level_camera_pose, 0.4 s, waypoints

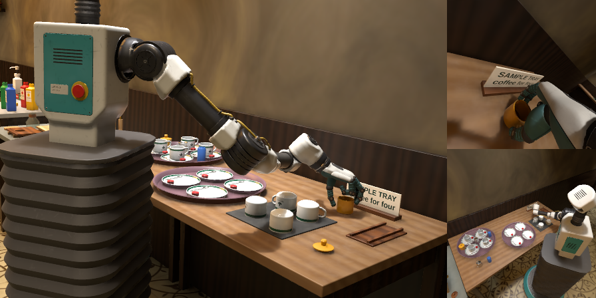R 412 482 1491, 21 98 -1, 97 -21 -8, 56, tips 15 10 125, 24 82 126, 6 81 125, -10 40 66, -21 39 60. Base. Camera 1320, 1 22 98, 100 -5 0
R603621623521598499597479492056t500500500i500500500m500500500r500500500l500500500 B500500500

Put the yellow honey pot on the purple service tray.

R603621623521598499597479492033t500503499i500494499m500494499
